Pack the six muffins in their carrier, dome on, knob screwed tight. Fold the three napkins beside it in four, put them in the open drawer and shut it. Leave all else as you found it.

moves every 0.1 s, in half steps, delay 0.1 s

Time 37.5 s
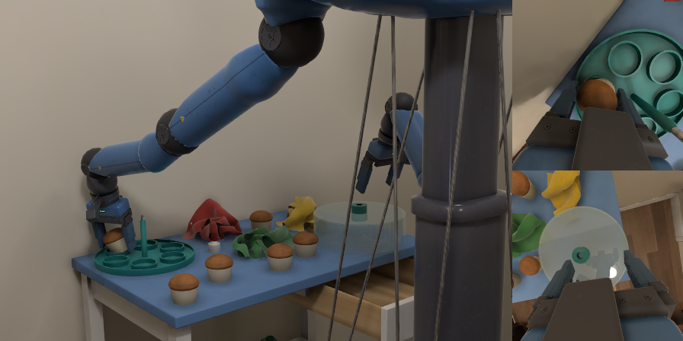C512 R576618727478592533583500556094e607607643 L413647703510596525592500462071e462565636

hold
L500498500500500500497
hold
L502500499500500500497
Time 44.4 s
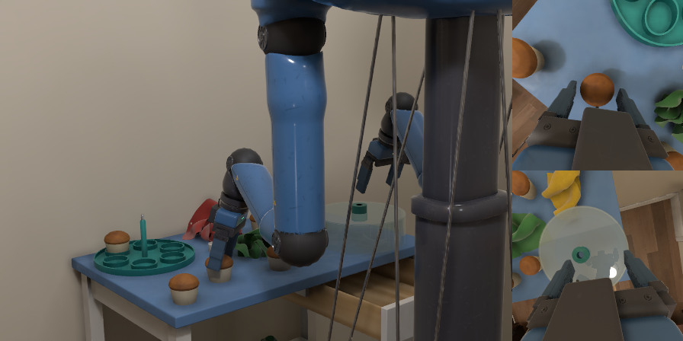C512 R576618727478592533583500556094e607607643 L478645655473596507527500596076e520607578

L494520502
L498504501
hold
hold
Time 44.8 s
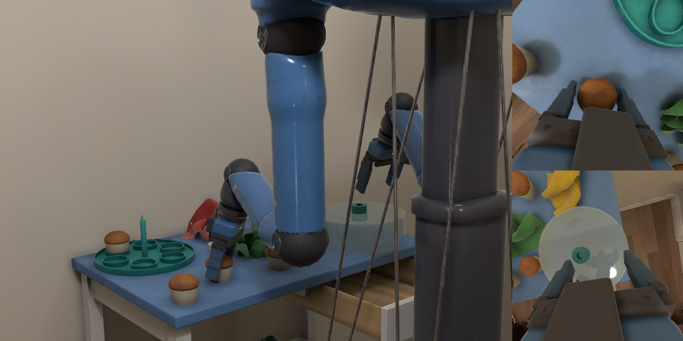C512 R576618727478592533583500556094e607607643 L477648655473596507527500596076e520607577

L500500500500500500497
hold
hold
hold
L500498500500500500497
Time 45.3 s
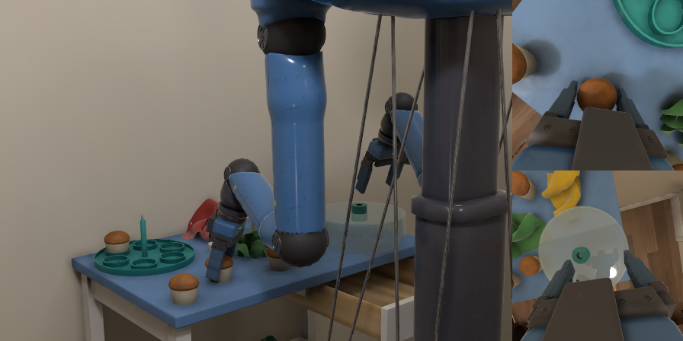C512 R576618727478592533583500556094e607607643 L477648655473596507527500596073e520607577

hold
L500498500500500500497
hold
L500500500500500500497
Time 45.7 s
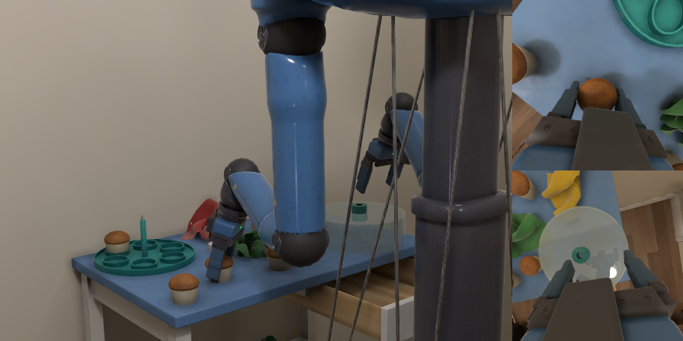C512 R576618727478592533583500556094e607607643 L477648655473596507527500596067e520607578

hold
L500500500500500500497
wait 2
L502500499500500500497
hold
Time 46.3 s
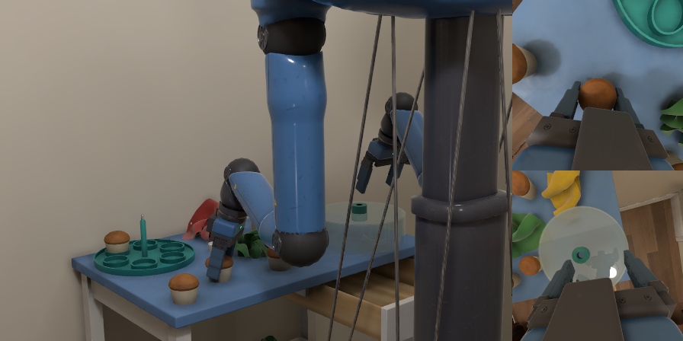C512 R576618727478592533583500556094e607607643 L477648655473596507527500596061e520607578

hold
L500500500500500500497
L500496500
L498476501
L495452507500498500497
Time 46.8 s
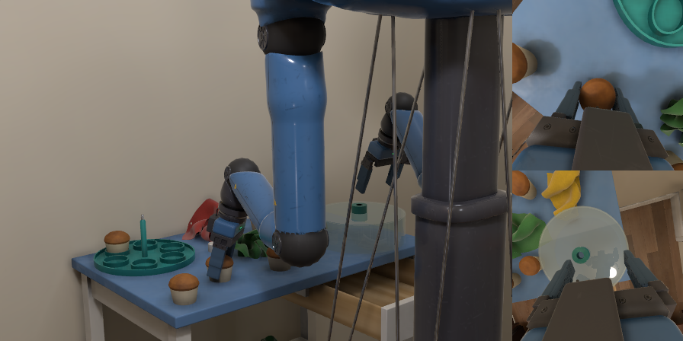C512 R576618727478592533583500556094e607607643 L477647655473596507527500596058e520607578

L489436518
L482432531500496500500
L474452555500490500500
L464480574500486500497
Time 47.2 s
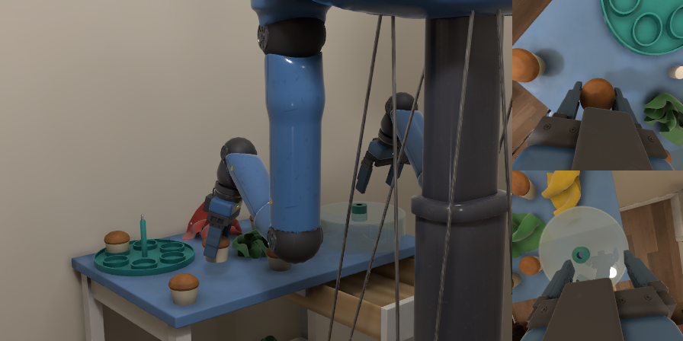C512 R576618727478592533583500556094e607607643 L475635659473596507525500597057e517607585

L457492582500486500500
L457494582500486500500
L460494582500486500500
L462494581500486500500
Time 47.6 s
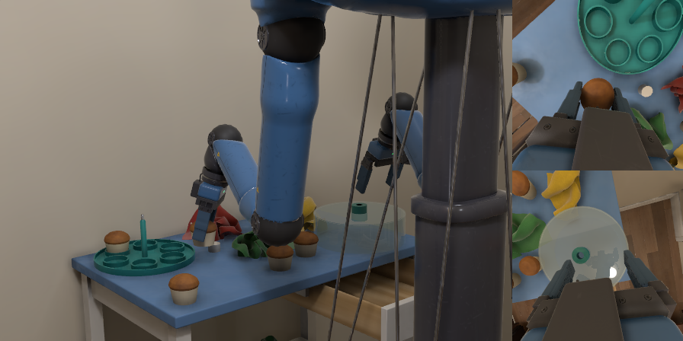C512 R576618727478592533583500556094e607607643 L465632679473596503513500599055e508602610

L459494581501486502500
L459496581503486500500
L459496581502488499500
L455496579500488500500
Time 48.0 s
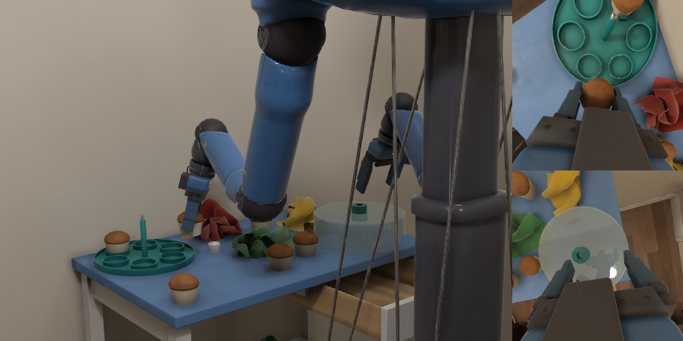C512 R576618727478592533583500556094e607607643 L456631697473596500502500600055e500593628

L442500567501486502500
L430506550501488502500
L420512533503490500500
L415518521503490500500
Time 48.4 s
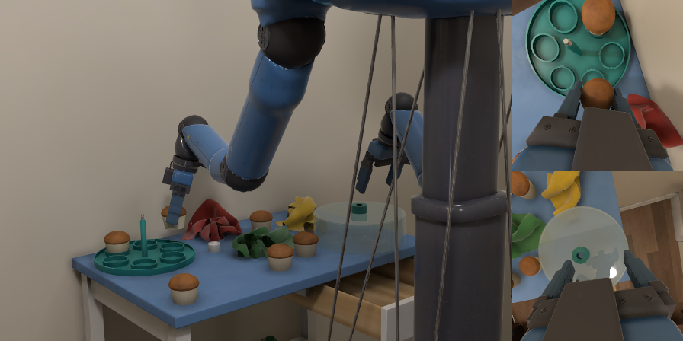C512 R576618727478592533583500556094e607607643 L442632711473596497492501600055e490581641

L424526513500492500500
L441530509501494502500
L469534504
L490534501
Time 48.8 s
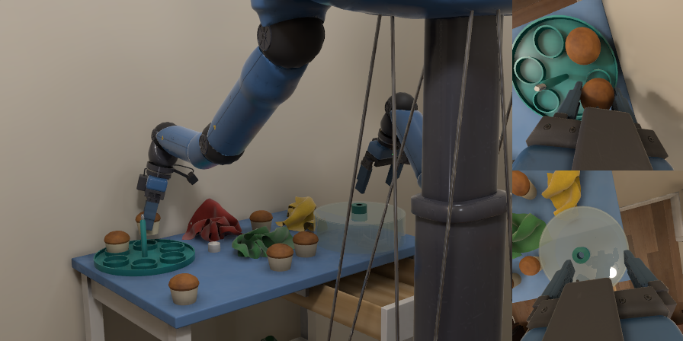C512 R576618727478592533583500556094e607607643 L428637713473596496487500599055e483571647

L500522500500500500500
hold
hold
L502500499
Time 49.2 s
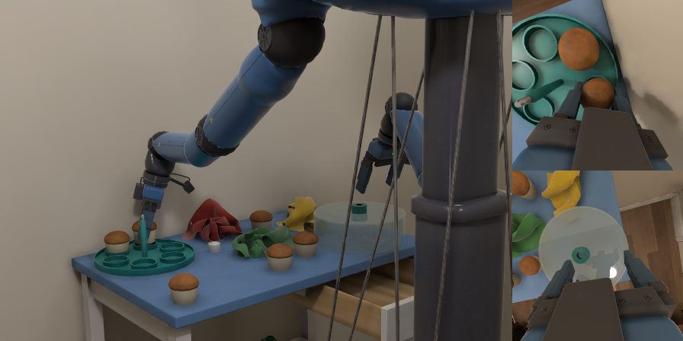C512 R576618727478592533583500556094e607607643 L427642714473596496486500599055e481568648

L502502499
L502514499
L502526499
L503518500
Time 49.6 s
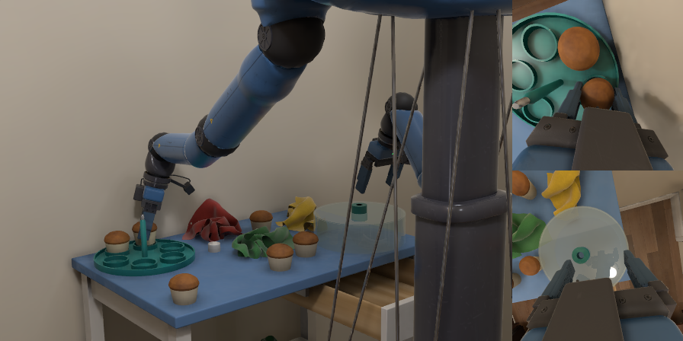C512 R576618727478592533583500556094e607607643 L427645713473596496486500599055e481567649

L501504502
hold
hold
L500502500502502499517
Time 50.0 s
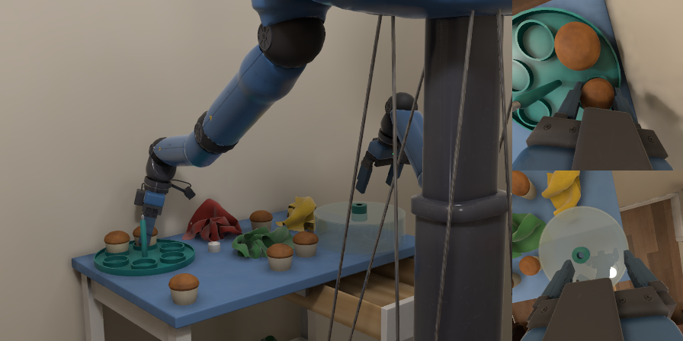C512 R576618727478592533583500556094e607607643 L427646714473596496486500599055e481567649

hold
L500500500500500500500
hold
L500500500
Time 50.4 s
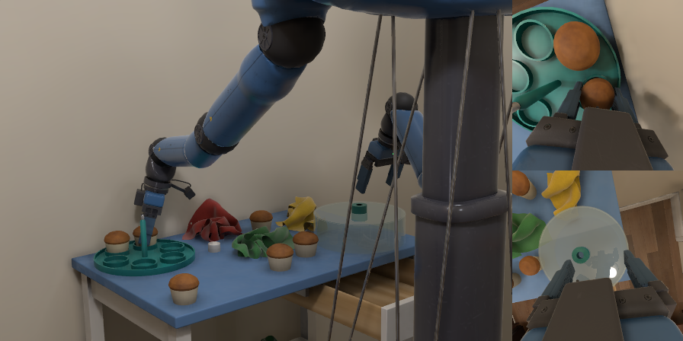C512 R576618727478592533583500556094e607607643 L427646714473596497487500599069e481567649

hold
hold
hold
L500472500
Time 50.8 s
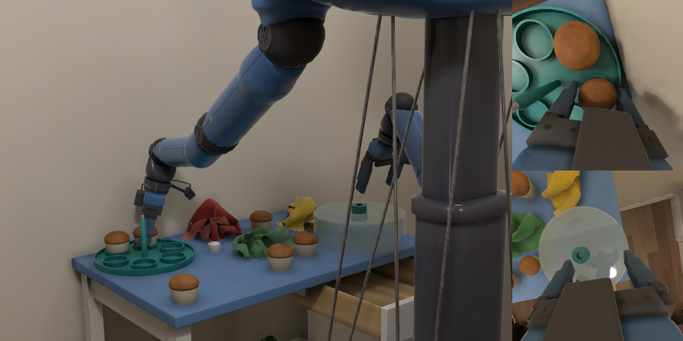C512 R576618727478592533583500556094e607607643 L427646714473596497487500599072e481567649

L503444500500502500500
L504422499500504500500
L506408498500506500500
L511408485498508501500
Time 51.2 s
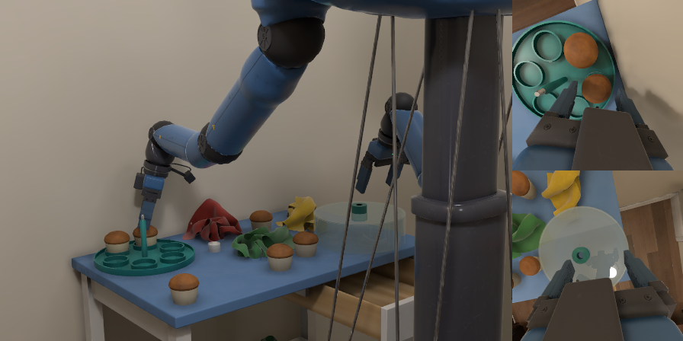C512 R576618727478592533583500556094e607607643 L428630714473596498490499599072e483573645

L518420466498512501500
L524448439500520503500
L528476417500528503500
L530494407500530503500
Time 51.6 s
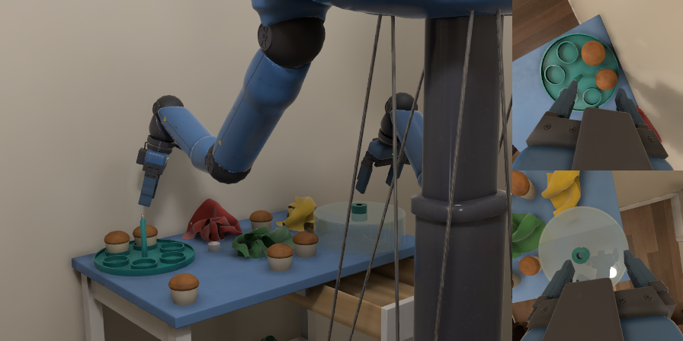C512 R576618727478592533583500556094e607607643 L433618701471596502505499600072e489585634

L532500406500530503500
L534502404498530504500
L533502407500528506500
L533504407500528503500
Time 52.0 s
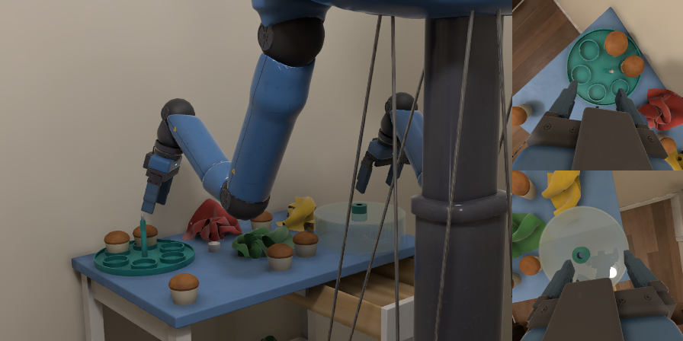C512 R576618727478592533583500556094e607607643 L440617681469594510527499596072e497598615

L535506406500528503500
L535510406498528501500
L535516406497528500500
L533520407496526498500
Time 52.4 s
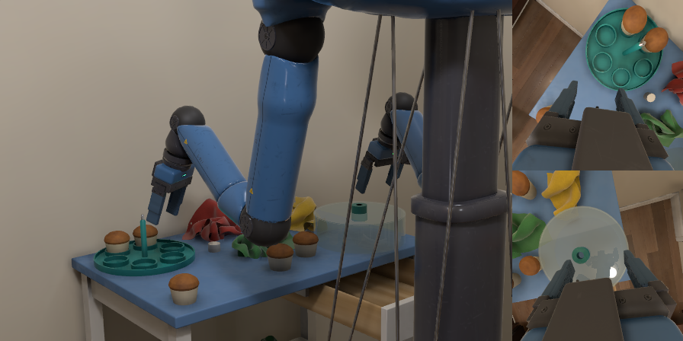C512 R576618727478592533583500556094e607607643 L448619660471594516548499588072e508605597

L535524409497524497500
L536524410497524497500
L536524410496524495500
L535524409496524495500
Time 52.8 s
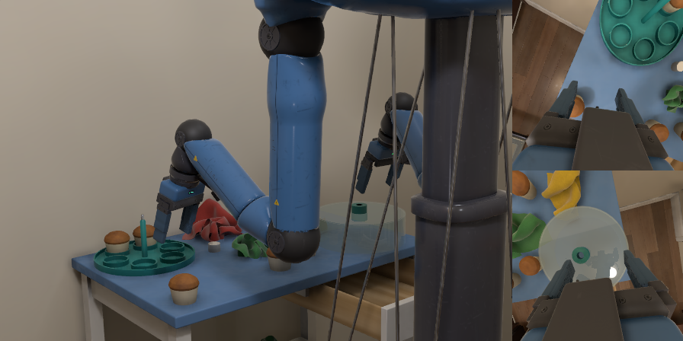C512 R576618727478592533583500556094e607607643 L456624640476595520563500577072e521607581

L536528410496524498500
L530542421496522498500
L521548442497518497500
L509530471499510498500
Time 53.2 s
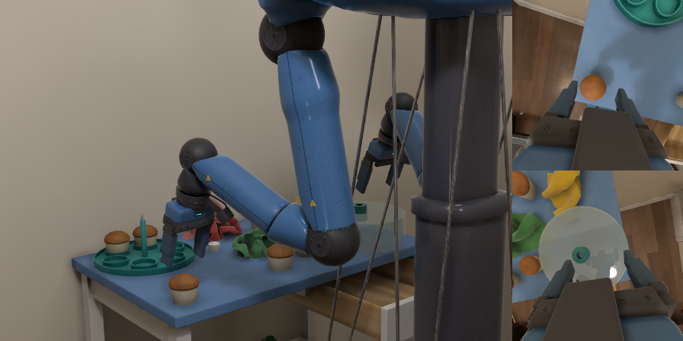C512 R576618727478592533583500556094e607607643 L462632624481596521574500567072e534605573

L502510493
hold
L500500500
L499502498499500498500
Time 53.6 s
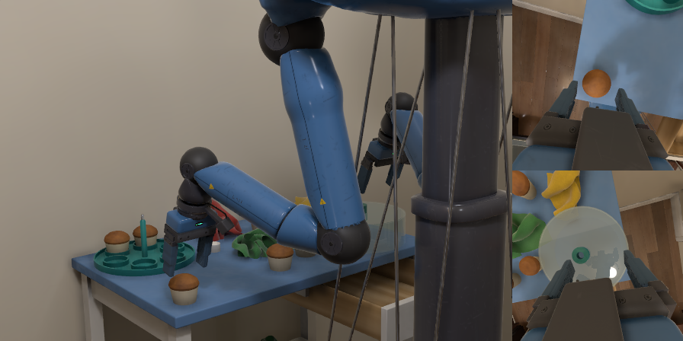C512 R576618727478592533583500556094e607607643 L463634622482596521576500565072e538604571

L496520501493504495500
L491538505488506492500
L492546507492504494500
L494546505497500497500
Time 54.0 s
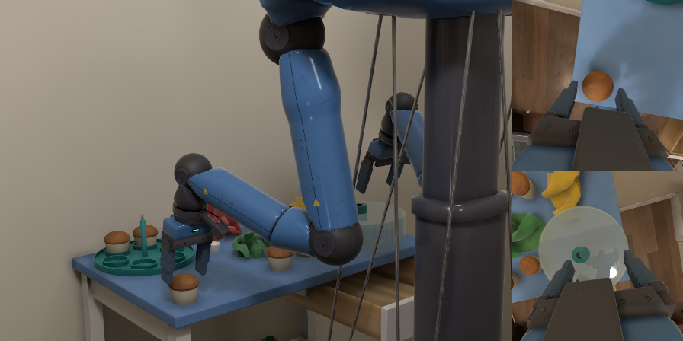C512 R576618727478592533583500556094e607607643 L461641623487598516578500562072e535605573

L498540504
L500528503
L500514500
hold
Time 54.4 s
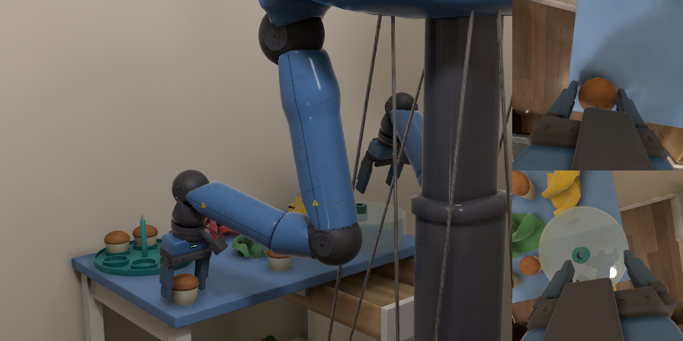C512 R576618727478592533583500556094e607607643 L461648624487598516578500563072e535604573

L498500501
hold
hold
hold
L500500500500500500497
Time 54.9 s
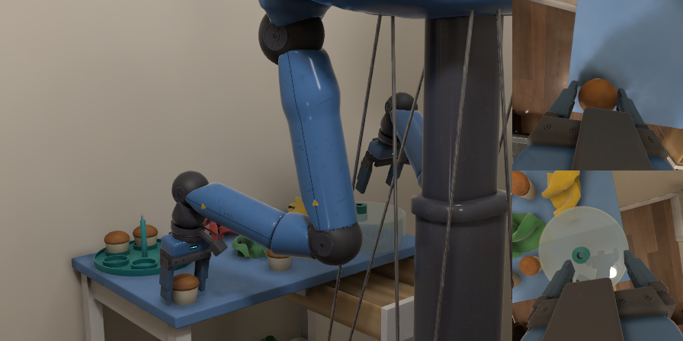C512 R576618727478592533583500556094e607607643 L461648624487598516578500563072e535605573

hold
hold
L500500500500500500497
hold
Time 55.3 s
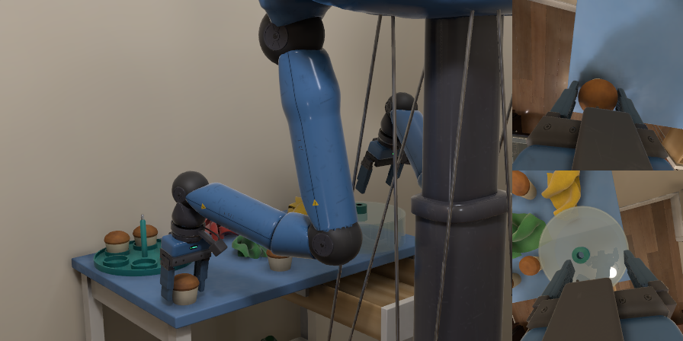C512 R576618727478592533583500556094e607607643 L461648624487598516578500563066e535605573

L502498499500500500497
hold
L500500500500500500497
hold
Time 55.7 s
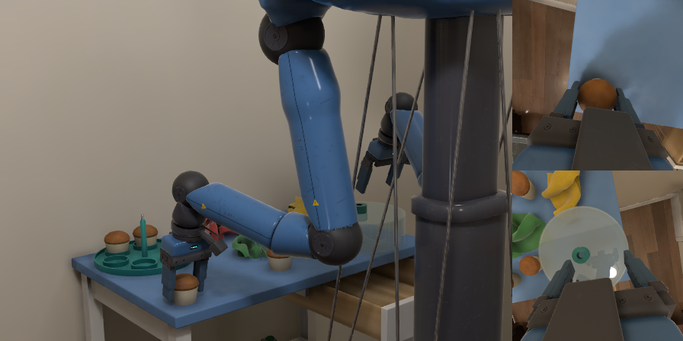C512 R576618727478592533583500556094e607607643 L461648624487598516578500563062e535604573

hold
L500498500500500500497
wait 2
L500500500500500500497
hold
L498486501
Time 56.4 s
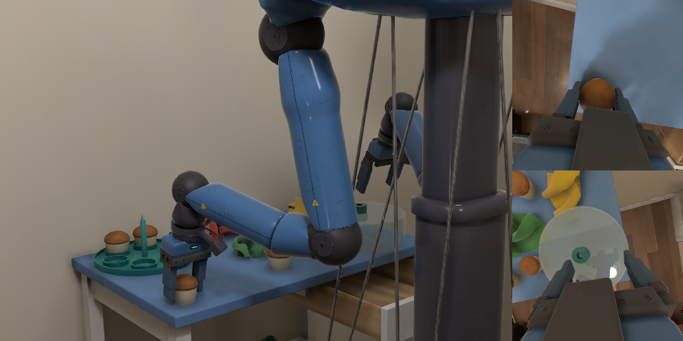C512 R576618727478592533583500556094e607607643 L461648624487598516578500563058e535605573

L497462503500500500497
L489446515
L474442534500502500500
L458456552
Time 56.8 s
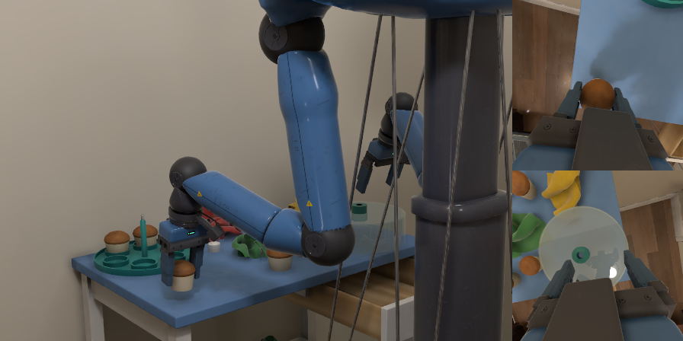C512 R576618727478592533583500556094e607607643 L458638628487598516578500562056e528606576

L447480567500500500497
L440494574
L439498577
L441498575500502500500
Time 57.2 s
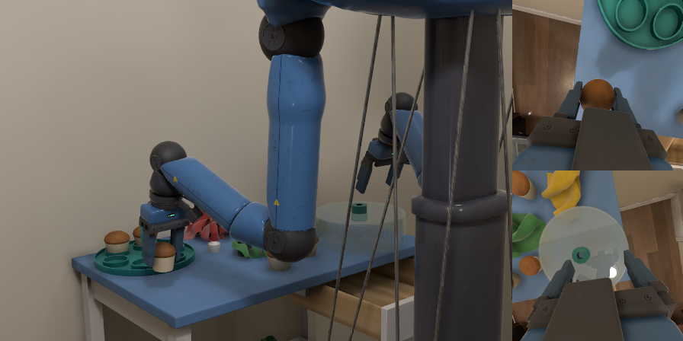C512 R576618727478592533583500556094e607607643 L445635643487598516578500562055e512606588

L440496574
L440496574
L441496575
L441496575
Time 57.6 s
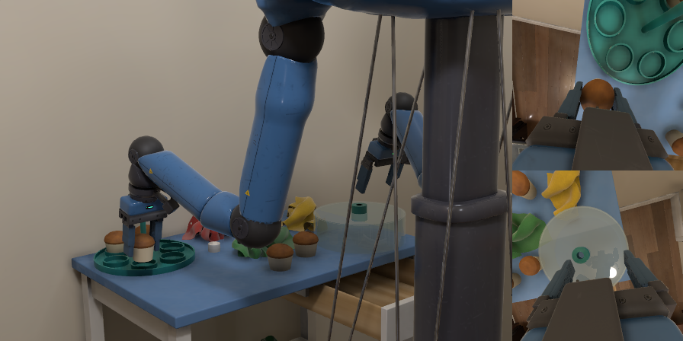C512 R576618727478592533583500556094e607607643 L432635660488598516579500561055e497602602

L441496572
L442498574501502502500
L442500577
L453516565
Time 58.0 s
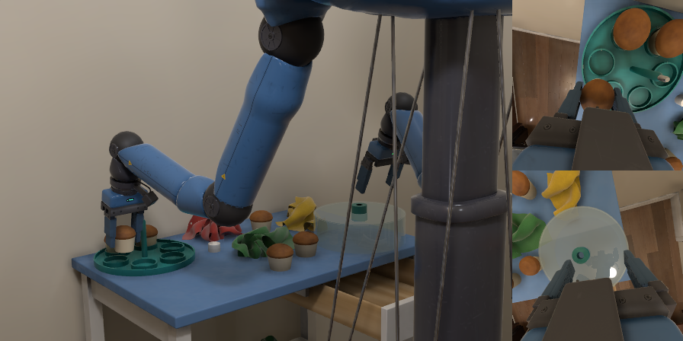C512 R576618727478592533583500556094e607607643 L419635677488598516579500561055e484594615

L469540543
L486550520
L495546507
L500532500
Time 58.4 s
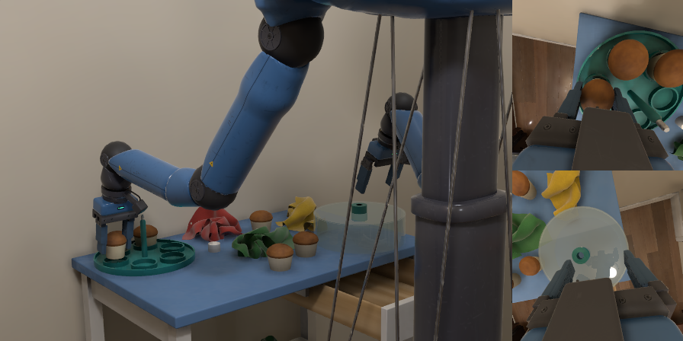C512 R576618727478592533583500556094e607607643 L414644684488598516579500561055e480590619

hold
hold
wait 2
L502500499500500500517
hold
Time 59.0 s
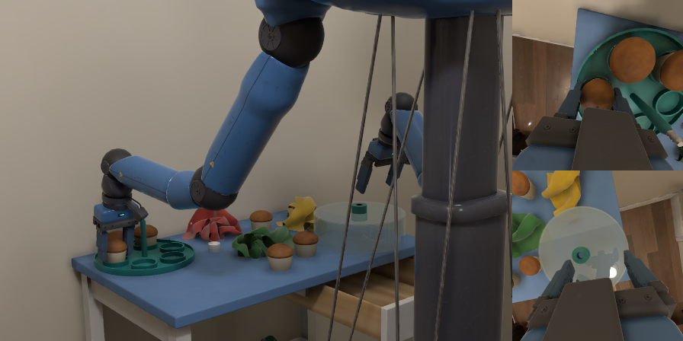C512 R576618727478592533583500556094e607607643 L414646683487598516579500561055e480590619

hold
hold
hold
hold
hold
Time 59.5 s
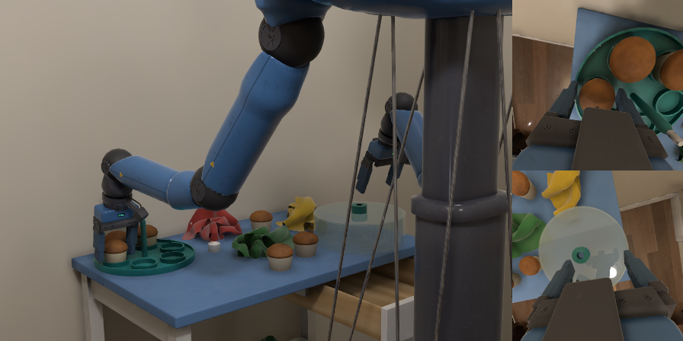C512 R576618727478592533583500556094e607607643 L414646683487598516579500561072e480590619

hold
L502476496503500500500
L503448495504502502500
L506426492504504502500
L508412491504504502500
